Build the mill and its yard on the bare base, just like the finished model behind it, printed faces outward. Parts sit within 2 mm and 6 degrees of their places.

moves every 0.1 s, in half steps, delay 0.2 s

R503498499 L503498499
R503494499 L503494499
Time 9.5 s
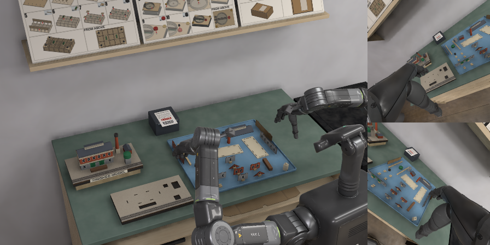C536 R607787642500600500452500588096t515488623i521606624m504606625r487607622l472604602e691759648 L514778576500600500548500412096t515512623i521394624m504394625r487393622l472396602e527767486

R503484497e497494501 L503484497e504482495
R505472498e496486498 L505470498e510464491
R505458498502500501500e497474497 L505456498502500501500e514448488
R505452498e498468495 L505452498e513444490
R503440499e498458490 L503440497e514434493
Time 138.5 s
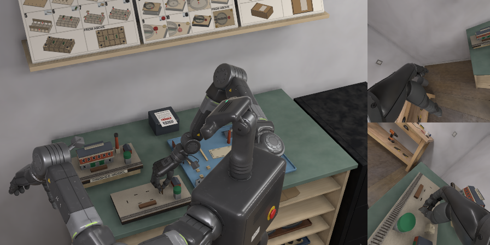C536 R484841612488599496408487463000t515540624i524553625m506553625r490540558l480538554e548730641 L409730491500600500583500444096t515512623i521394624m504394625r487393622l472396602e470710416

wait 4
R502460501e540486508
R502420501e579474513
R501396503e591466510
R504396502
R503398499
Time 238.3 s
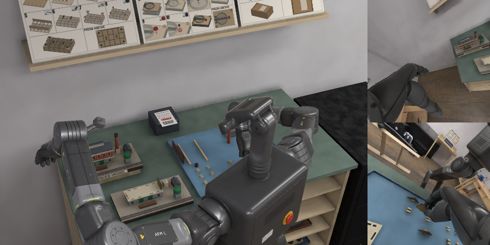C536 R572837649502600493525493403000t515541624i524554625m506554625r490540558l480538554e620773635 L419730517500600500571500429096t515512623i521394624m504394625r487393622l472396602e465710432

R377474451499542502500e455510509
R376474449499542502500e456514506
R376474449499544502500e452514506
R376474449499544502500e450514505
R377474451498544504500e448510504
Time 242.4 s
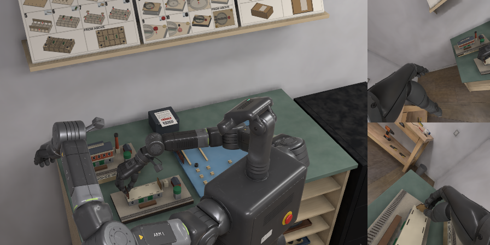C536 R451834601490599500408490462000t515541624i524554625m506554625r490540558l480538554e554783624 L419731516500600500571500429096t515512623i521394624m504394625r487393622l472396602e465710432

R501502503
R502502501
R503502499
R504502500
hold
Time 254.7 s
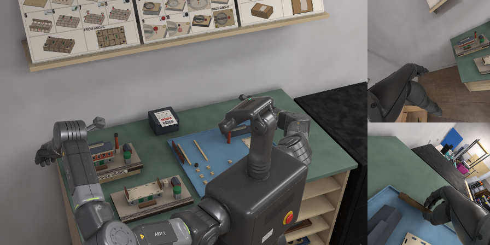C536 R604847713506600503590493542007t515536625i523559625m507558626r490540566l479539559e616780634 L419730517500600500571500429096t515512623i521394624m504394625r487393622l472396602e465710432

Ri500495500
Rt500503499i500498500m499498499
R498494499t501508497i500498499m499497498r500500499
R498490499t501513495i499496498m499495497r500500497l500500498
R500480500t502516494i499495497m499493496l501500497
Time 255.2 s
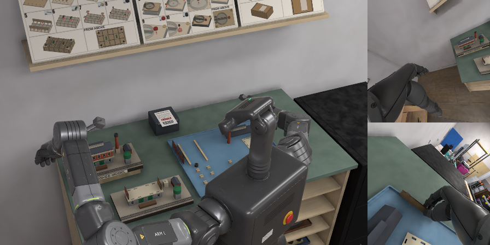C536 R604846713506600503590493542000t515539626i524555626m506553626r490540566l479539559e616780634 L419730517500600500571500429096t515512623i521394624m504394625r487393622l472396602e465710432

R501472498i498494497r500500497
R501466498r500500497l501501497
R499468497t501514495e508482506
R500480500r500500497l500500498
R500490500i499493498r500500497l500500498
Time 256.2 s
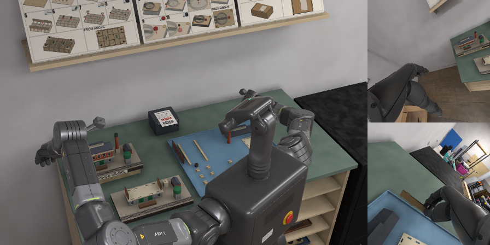C536 R604839714506600503590493542000t515541625i523555625m506553625r491541557l479541552e618776635 L419730517500600500571500429096t515512623i521394624m504394625r487393622l472396602e465710432

hold
Rl501499501
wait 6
R489490491500496500500
R477482482500492500500
R459472468500486500500
R444466457500482500500
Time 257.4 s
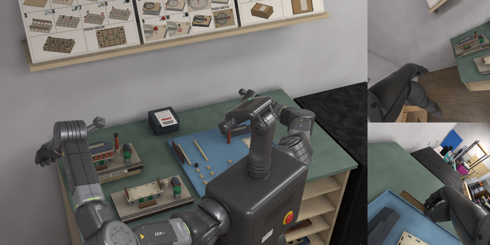C536 R601838712506600503589493545000t515541625i523555625m506553625r491541557l480539554e620775634 L419730517500600500571500429096t515512623i521394624m504394625r487393622l472396602e465710432

R420460443499474502500
R407458433499468502500
R395456424497464501500
R392456421497464501500e494494504
R388468421497462501500e482498508
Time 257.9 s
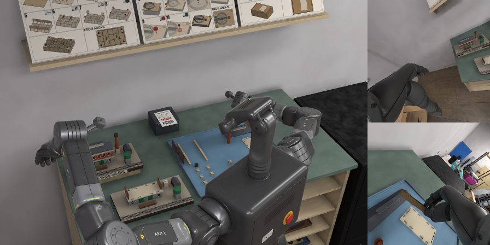C536 R582828698505600505576494564000t515541625i523555625m506553625r491541557l480539554e624773633 L419730517500600500571500429096t515512623i521394624m504394625r487393622l472396602e465710432

R387482418497460501500e470508509
R383492417497460501500e461514510
R383494417497460503500
R385494417498462504500
R389494419499462502500
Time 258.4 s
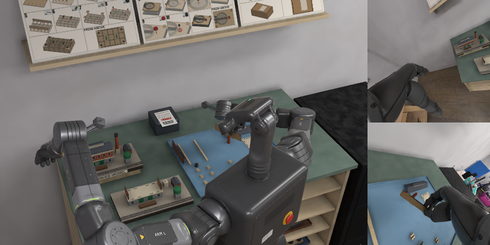C536 R553824677502600504550495586000t515541625i523555625m506553625r491541557l480539554e616775636 L419730516500600500571500429096t515512623i521394624m504394625r487393622l472396602e465710432

R389494419497462501500
R387494418497460501500
R385494417497460501500e417514502
R389492419497462501500e414510499
R389494419497462501500e412510494
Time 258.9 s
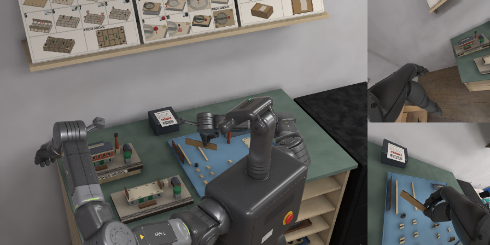C536 R524822656500600503518497598000t515541625i523555625m506553625r491541557l480539554e598781637 L419730516500600500571500429096t515512623i521394624m504394625r487393622l472396602e465710432

R387494418499462502500e410510488
R388492421499462502500e409506484
R387494418497460501500e407502479
R390494420497460501500e410498476
R392494421497462501500
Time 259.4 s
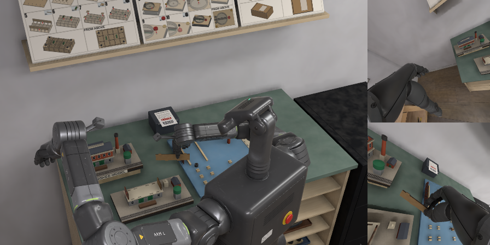C536 R494821635499600502485498599000t515541625i523555625m506553625r491541557l480539554e574783633 L419731516500600500571500429096t515512623i521394624m504394625r487393622l472396602e465710432

R401496426499466502500
R414502436499470502500
R436520452499476502500
R457540469499482502500
R480550485e489516485
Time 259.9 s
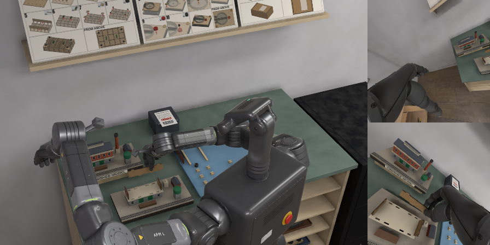C536 R470822617499600500457499590000t515541625i523555625m506553625r491541557l480539554e555783625 L419731516500600500571500429096t515512623i521394624m504394625r487393622l472396602e465710432

R495546496
R503534499499500502500
R504522500
R504508500
hold
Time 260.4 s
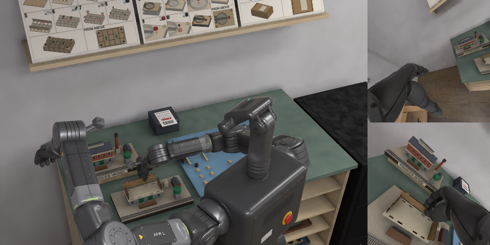C536 R467832615498600500454500589000t515541625i523555625m506553625r491541557l480539554e554787622 L419731517500600500571500429096t515512623i521394624m504394625r487393622l472396602e465710432

R502500501
hold
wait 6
R506496500
hold
hold
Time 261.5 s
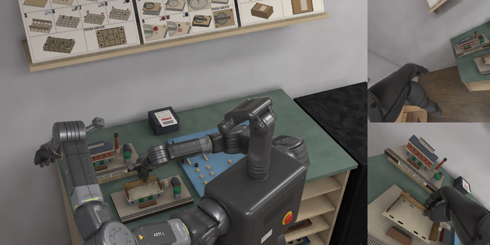C536 R467833616498600500454499589000t515541625i523555625m506553625r491541557l480539554e555787622 L419731516500600500571500429096t515512623i521394624m504394625r487393622l472396602e465710432

hold
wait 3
R504500500
R509502499497500503500
R509502499
R506502500
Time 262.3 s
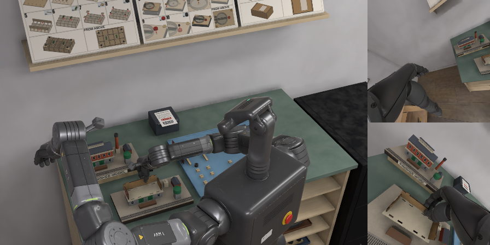C536 R468833615498600499454500589000t515541625i523555625m506553625r491541557l480539554e555788623 L419731516500600500571500429096t515512623i521394624m504394625r487393622l472396602e465710432

R503500499
R504502500
hold
R504502502
R502502501501500503500
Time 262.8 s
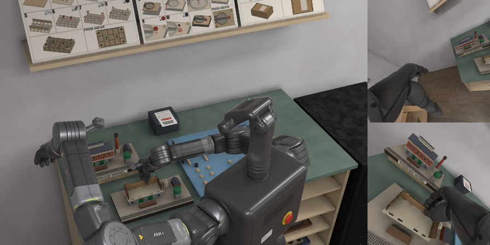C536 R469834615497600498454500589000t515541625i523555625m506553625r491541557l480539554e556788623 L419731516500600500571500429096t515512623i521394624m504394625r487393622l472396602e465710432

R503502499
R503502497506500502500
R503502497507500503500
R504502495507500503500
hold
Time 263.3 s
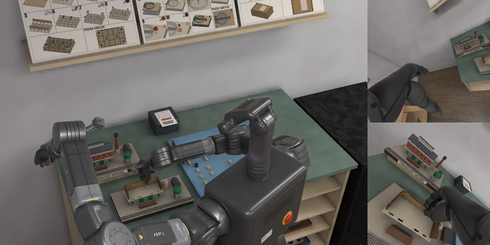C536 R469835615495600501454497589000t515541625i523555625m506553625r491541557l480539554e557789623 L419731516500600500571500429096t515512623i521394624m504394625r487393622l472396602e465710432

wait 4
Rt501511496i499495498m500495497l500499500
Rt500504499i500498499m500498499
Rt500499500i500501500m500501500l500501500
Rt500499500i500501500m500501500l500501500
Rt500498500i500502500m500502500
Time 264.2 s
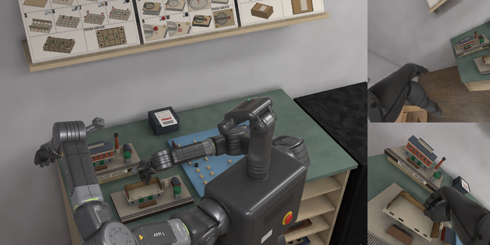C536 R469835615494600503454495589000t515540625i524555625m506554625r491541557l479538554e557789623 L419731516500600500571500429096t515512623i521394624m504394625r487393622l472396602e465710432

Rt500498500i500502500m500502500
Rt500494500i500505500m500505500r500500501l501500501
R502498501t500494500i500505500m500506500r500499502l500500502
Ri500503500r500499506
hold
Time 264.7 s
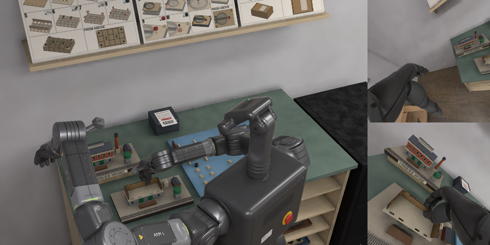C536 R469835615495600503454495589010t515535625i524560625m506559625r491541558l479539554e557789623 L419731516500600500571500429096t515512623i521394624m504394625r487393622l472396602e465710432

R502496501r499500503l500500502
R502484501m501500500r499500502
R504468502r500500502
R511452511500508500500r500500502l500500502
R519442523500522500500r500500502e494474510
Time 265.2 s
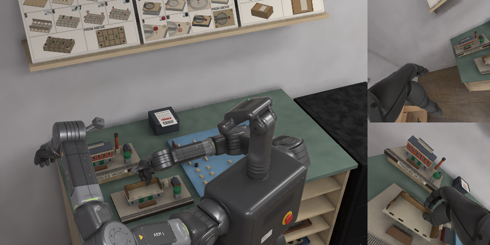C536 R469833615494600503454495589014t515532625i524561625m506562625r490540564l478539557e557788623 L419731516500600500571500429096t515512623i521394624m504394625r487393622l472396602e465710432

R535454545501544498500e494478508
R550474566501564498500l501500501e497490503
R560496579501576498500e501504498
R562506584501580498500e500508496
R562516584502580496500e497506497
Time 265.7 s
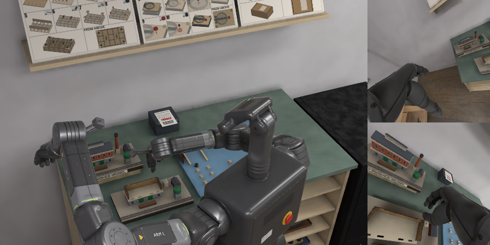C536 R478824628497600505493495600014t515532625i524561625m507562625r490540566l479539559e557785625 L419731516500600500571500429096t515512623i521394624m504394625r487393622l472396602e465710432

R561518584502580496500e494478508
R561518584501580498500e490452518
R562514586501580498500e490444518
R562518584501578498500e485458509
R560520579501576498500e481476499
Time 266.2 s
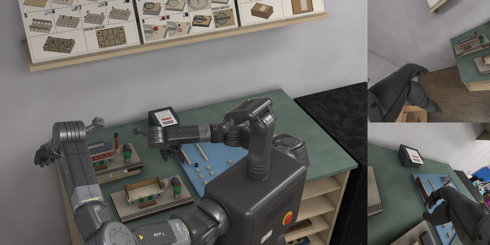C536 R493829649503600506560494580014t515532625i524561625m507562625r490540566l479539559e556779627 L419731516500600500571500429096t515512623i521394624m504394625r487393622l472396602e465710432

R553522570499568497500
R543526557498556499500
R528530536500534500500
R516528518503516499500
R507518505
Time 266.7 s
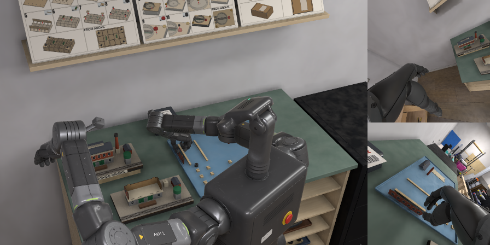C536 R505835665506600502592493538014t515532625i524561625m507562625r490540566l479539559e550776625 L419731517500600500571500429096t515512623i521394624m504394625r487393622l472396602e465710432

R504506500500500500500
R503500499
hold
hold
hold
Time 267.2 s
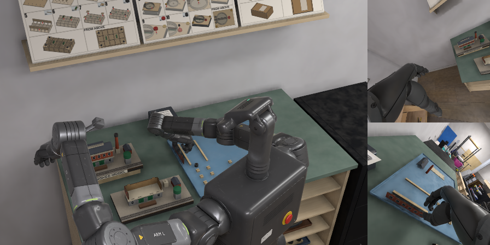C536 R505838666507600503593493537014t515532625i524561625m507562625r490540566l479539559e549777624 L419731516500600500571500429096t515512623i521394624m504394625r487393622l472396602e465710432

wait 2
R499512502
R499528502
R499534502
R502530501
R502522501
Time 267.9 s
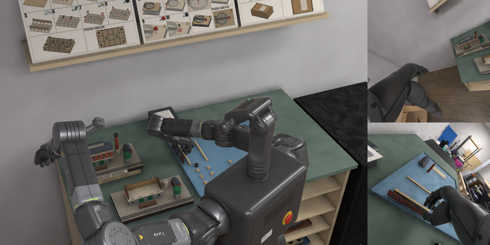C536 R505843666507600502593493537014t515532625i524561625m507562625r490540566l479539559e546779621 L419731516500600500571500429096t515512623i521394624m504394625r487393622l472396602e465710432

R504516500
hold
hold
R502498501
hold
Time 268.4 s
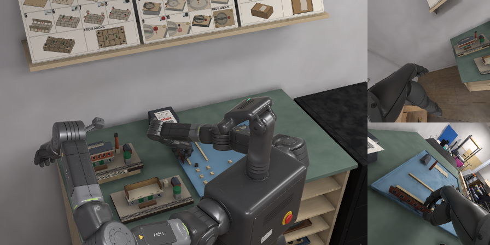C536 R505846666507600503593493537014t515532625i524561625m507562625r490540566l479539559e545780619 L419731516500600500571500429096t515512623i521394624m504394625r487393622l472396602e465710432

hold
hold
Rt500507500i500495500m500495500
hold
Ri500495500m500494500
Rt500506500i500494500m500494500
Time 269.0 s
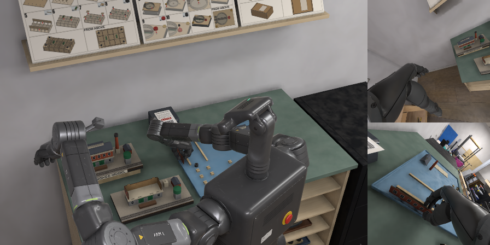C536 R505847666507600503593493537009t515535625i524559626m507559626r490540566l479539559e545780619 L419731516500600500571500429096t515512623i521394624m504394625r487393622l472396602e465710432

R503496499i500495500m500494500
R503492499t500503499m500497499
R502484501t501508497i499498499m499498498
R502476501t502514495i499497498m499496497r500500497l500501498
R503468499t502517494i498495497m499494497l501500497
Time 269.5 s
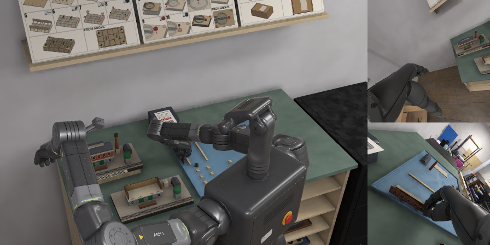C536 R505846666507600503593493537000t514539626i524554626m507554626r490540566l479539559e545780620 L419731516500600500571500429096t515512623i521394624m504394625r487393622l472396602e465710432

R503466499t502515495r500500497
R504472502i498493497r500500497l501500498
Rr500500497l500500498
Rl500500498
R503498499r500500497l500500498
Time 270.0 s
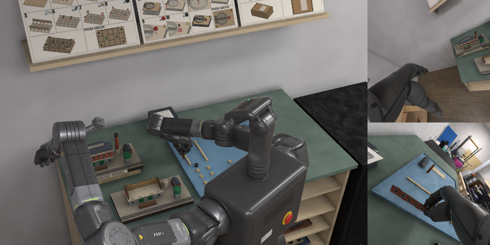C536 R505839666506600503593493537000t515541625i523555625m506555626r490540562l479539556e548778622 L419731516500600500571500429096t515512623i521394624m504394625r487393622l472396602e465710432

hold
Rr500501498l501499500
hold
hold
hold
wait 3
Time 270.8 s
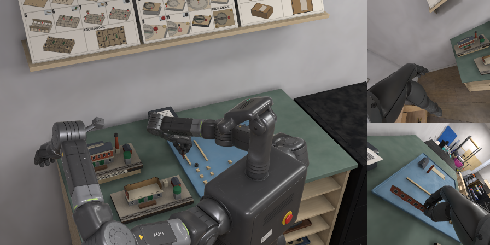C536 R505839666507600503593493537000t515541625i523555625m506555626r490541559l479538554e548778622 L419731516500600500571500429096t515512623i521394624m504394625r487393622l472396602e465710432

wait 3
R497494486500490500500
R491486470500478500500
R483478452501462498500e534498523
R477470436503452499500e531492524
R470464420503442499500e526484522
R468460411501436498500e516468520
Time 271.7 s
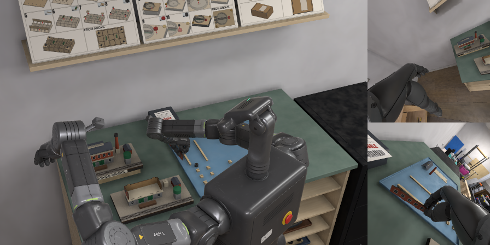C536 R501835657506600505581492558000t515541625i523555625m506555626r490541559l479538554e554778626 L419731517500600500571500429096t515512623i521394624m504394625r487393622l472396602e465710432

R467458408501432498500e503446519
R466458406501430498500e494430515
R467458406503430499500e484420508
R466458406503430499500e476406501
R467466408503432499500e474418494
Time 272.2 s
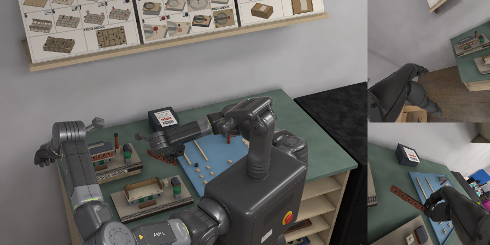C536 R492825634503599511535489593000t515541625i523555625m506555626r490541559l479538554e554764630 L419731516500600500571500429096t515512623i521394624m504394625r487393622l472396602e465710432

R467472408503432499500e475444487
R469486409502432501500e481474488
R469500413502434501500e483488489
R475526431500448500500
R481544451499462502500e489534491
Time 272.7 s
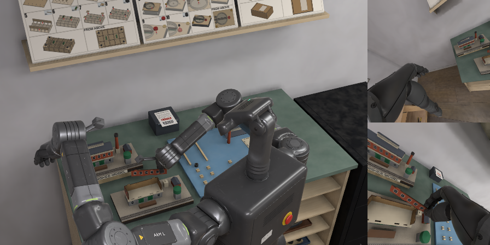C536 R483821611496599514476486596000t515541625i523555625m506555626r490541559l479538554e548751628 L419731516500600500571500429096t515512623i521394624m504394625r487393622l472396602e465710432

R493552475499482502500
R499546491
R502534501
R502522501
hold
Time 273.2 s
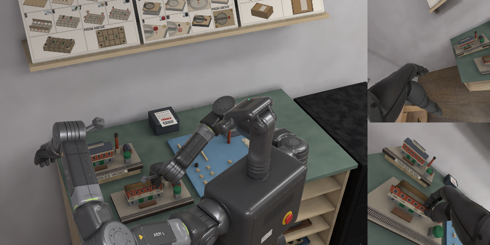C536 R480832604494599513461486591000t515541625i523555625m506555626r490541559l479538554e547759626 L419731516500600500571500429096t515512623i521394624m504394625r487393622l472396602e465710432

hold
R504498502
hold
R504498502500498500500
R502498501
R502498501500500500500
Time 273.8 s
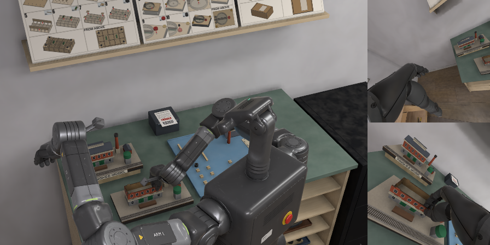C536 R480833604493599513461486591000t515541625i523555625m506555626r490541559l479538554e547760626 L419731516500600500571500429096t515512623i521394624m504394625r487393622l472396602e465710432

hold
hold
hold
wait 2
R505500504497500501500
hold
